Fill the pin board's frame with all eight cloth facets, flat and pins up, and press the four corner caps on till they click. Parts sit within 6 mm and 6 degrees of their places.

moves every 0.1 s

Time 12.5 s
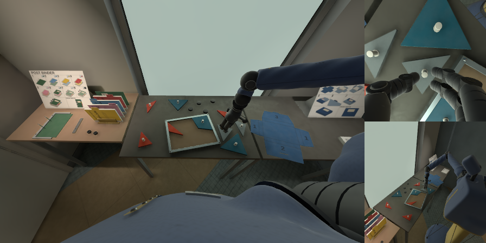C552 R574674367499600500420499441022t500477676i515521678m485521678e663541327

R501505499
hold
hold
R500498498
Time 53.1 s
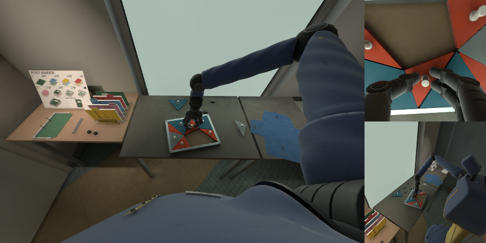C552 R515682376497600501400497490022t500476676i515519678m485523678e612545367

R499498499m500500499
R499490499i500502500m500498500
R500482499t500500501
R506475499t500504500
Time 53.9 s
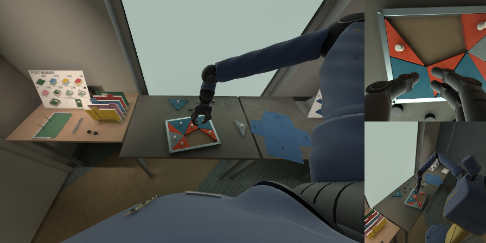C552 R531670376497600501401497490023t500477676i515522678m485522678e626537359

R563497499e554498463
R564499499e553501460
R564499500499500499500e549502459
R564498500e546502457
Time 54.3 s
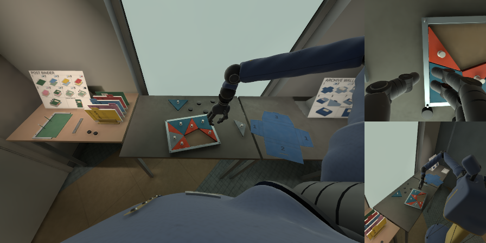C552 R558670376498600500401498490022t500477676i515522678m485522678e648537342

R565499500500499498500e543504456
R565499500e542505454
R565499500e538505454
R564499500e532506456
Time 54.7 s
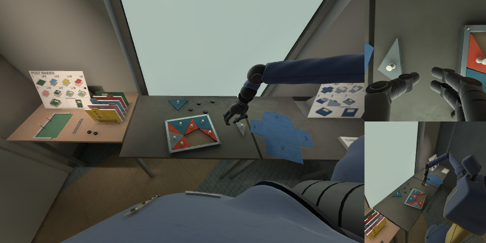C552 R583670377498600501401498489022t500477676i515522678m485522678e666538323

R560501500
R550504500500500499500e522516466
R538509499e515518476
R523512499e508514487
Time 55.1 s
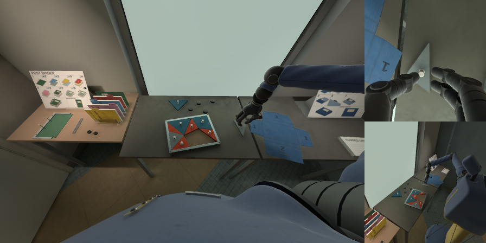C552 R606674377499600500401499489022t500477676i515522678m485522678e676543307

R510510499500500499500
R502504500
hold
hold
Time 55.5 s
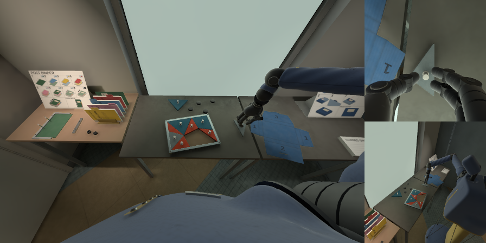C552 R608676377499600500401499489022t500477676i515522678m485522678e677545306

hold
hold
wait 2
R499498500
hold
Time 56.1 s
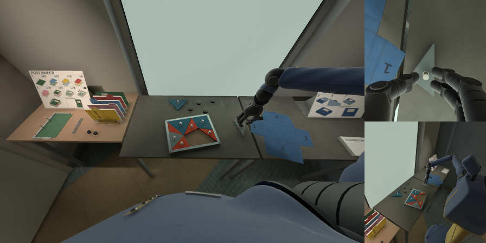C552 R608676378499600500401499489022t500477676i515522678m485522678e677545306

R499498499
hold
R499499499
R499503500
R498508500
R498513499500500499500
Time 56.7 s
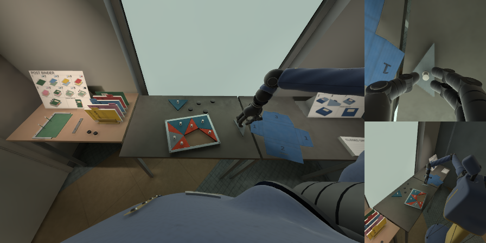C552 R607678378499600500401499489022t500477676i515522678m485522678e676546307

R499515499
R499513499
R500508499t500503500i500496500m500496500
R500503498t500504500i500495500m500495500
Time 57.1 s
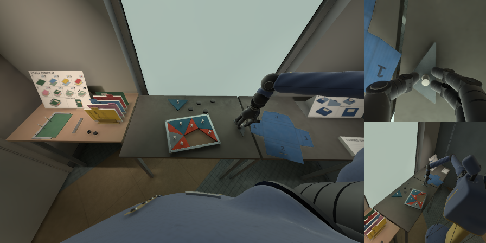C552 R607683378500600500401500489021t500477676i515521678m485521678e675548309

Rt500504500m500495500
Rt500504500i500495500m500495500
Rt500504500i500495500m500495500
Rt500504500i500495500m500495500
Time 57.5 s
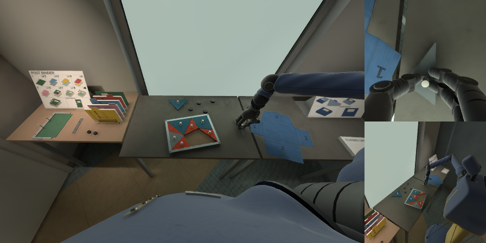C552 R607684378500600500401500489010t500482676i515515678m485515678e675548309

Rt500504500i500495500m500495500
Rt500499500i500495500m500499500
Rt500499500i500495500
Rt500502500i500499500m500497499
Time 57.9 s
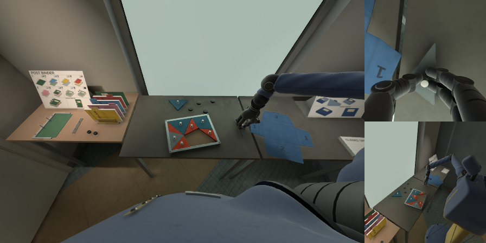C552 R607684378500600500401500489006t500483677i515509678m485513679e675548309

R499497500t500505499i500499499m500496499
R499490500
R499481499m500495498
R499472498m500494498
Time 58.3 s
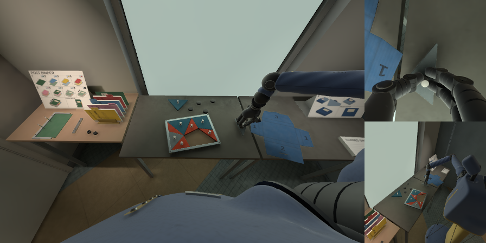C552 R608680377500600500401500489003t500485677i515508677m485513679e676547308

R495467499500499500500
R483470496500493500500
R469476494500484500500
R454486491500471500500
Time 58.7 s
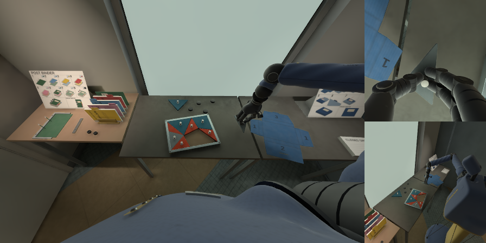C552 R601669377500600501402500478003t500485677i515508677m485513679e675544308

R443493489500460500500e478494534
R441497488500454500500e474493538
R444498488500452500500e473494537
R447499488500452500500e472494536
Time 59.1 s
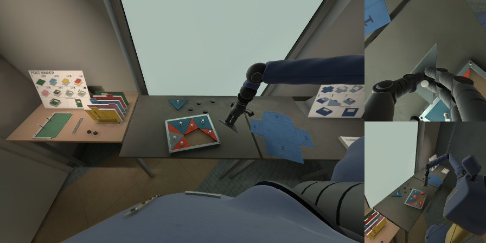C552 R580667373500600501428501430003t500485677i515508677m485513679e665540324

R449499488500452500500e471494535
R450498489500451500500e469496534
R450498489500451500500e468497533
R450499490499451500500e465495534
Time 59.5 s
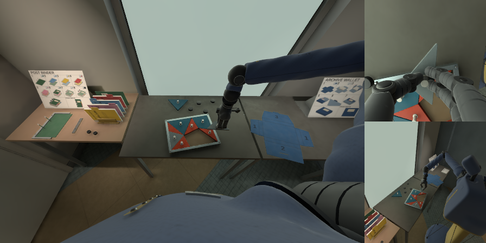C552 R559667368500600501492501400003t500485677i515508677m485513679e651537340

R449498490499452501500e462493533
R446499489500452501500
R443499488500452500500
R441500487500455500500e448499534
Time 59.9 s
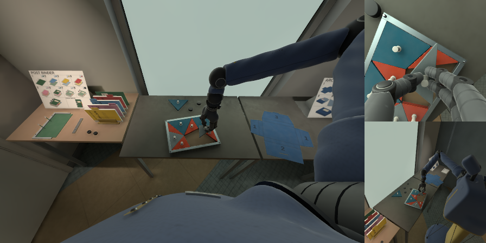C552 R534668363500600500566500425003t500485677i515508677m485513679e631535356

R442503487500461500500e445500532
R453510490500475500500e455507525
R467516493500489501500e470515516
R483518496500497501500e486515508
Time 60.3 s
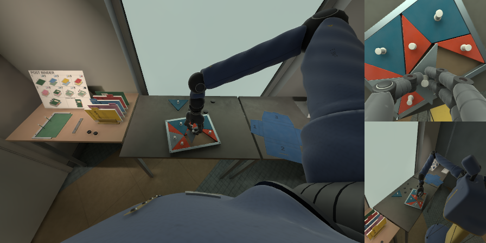C552 R515672359501600500590499457003t500485677i515508677m485513679e610537368

R495513498e499512502
R500506499
hold
hold
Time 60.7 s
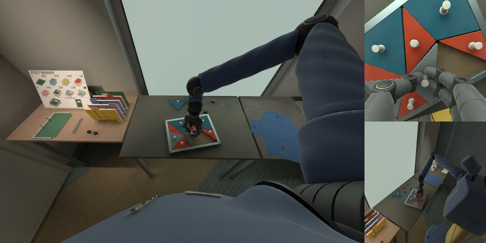C552 R513676359500600500590500457003t500485677i515508677m485513679e608540368

hold
R500501498500498499500
R501504497499496499500
R501505497499497499500
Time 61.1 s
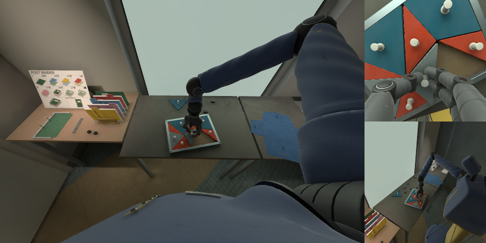C552 R514677358501600500592499460003t500485677i515508677m485513679e608541369

R500506499
R499506499
R499506499
R498505499
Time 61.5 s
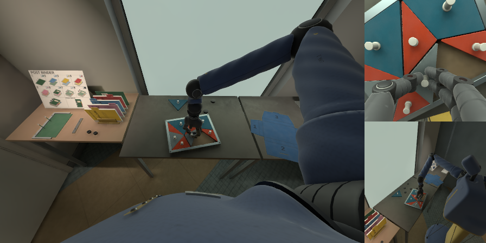C552 R514680358501600499592498461003t500485677i515508677m485513679e607543369

R497505500
R497503500
R497502500m500496499
Rt500501500m500499500
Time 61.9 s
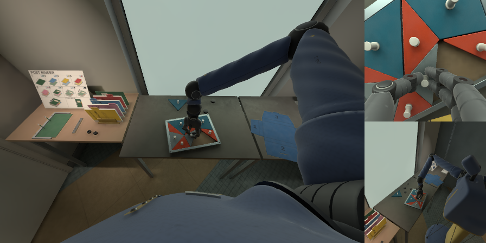C552 R513682358501600499592498461003t500485677i515508677m485513679e606544370

R499500499t500499500i500501500m500501500
Rt500497500i500503500m500502500
Rt500496500i500504500m500504500
Rt500495500i500505500m500505500
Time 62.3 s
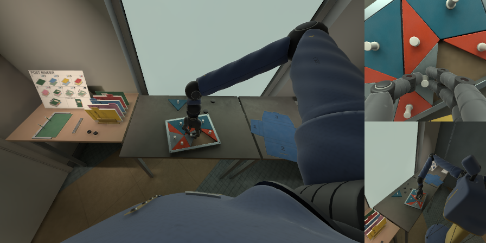C552 R513682358501600499592499461008t500483676i515511677m485515679e606545370

Rt500490500i500510500m500510499
Rt500490500m500510499
Rt500491501i500507501m500507500
R499498499t500494501i500504501m500501500
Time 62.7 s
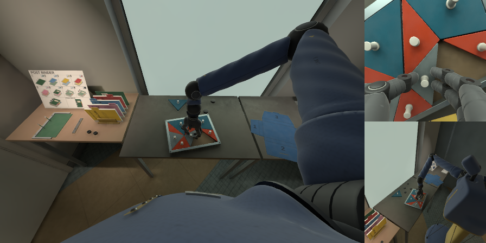C552 R513682358501600499592499461025t500474676i515520678m485524678e606545370

R499491499m500498500
R499483500t500499500
R497475504t500504500
R495473511t500505500e500479498
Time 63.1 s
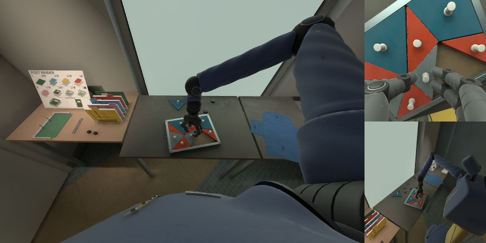C552 R512675360501600499592499461026t500474677i515521678m485522678e607541369

R491478527500501499500
R487486542500502500500
R484494553500503500500t500501500
R482498558500504500500e481500507
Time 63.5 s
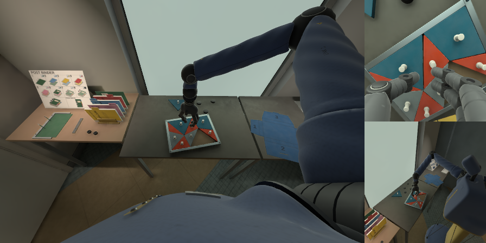C552 R507670379501600499591498458023t500477677i515521678m485522678e603536370

R481499561501505500500e478501508
R481498561501505501500e476504508
R482499560501505501500e475506508
R482498561502505501500e473505508
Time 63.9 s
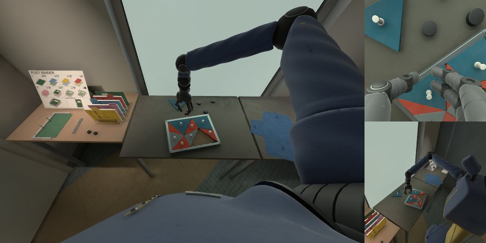C553 R499670405500600498587499451022t500477677i515521678m485522678e592536373

R482499560502504500500e470505508
R482498560502504500500
R482499559502504500500
R483501556502504500500
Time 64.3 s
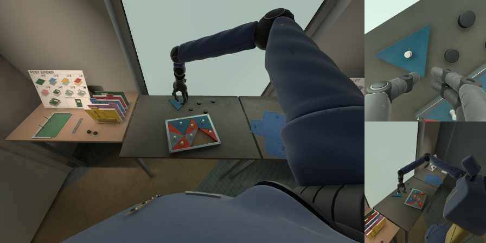C553 R493670427500600499584499446022t500477677i515521678m485522678e578538377

R486506546
R489510534
R493511520
R497510509
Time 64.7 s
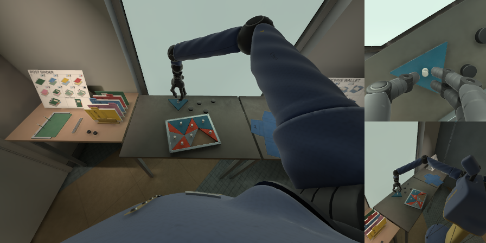C553 R488674443500600499583499445022t500477677i515521678m485522678e565543378

R499505502
hold
hold
R499499499
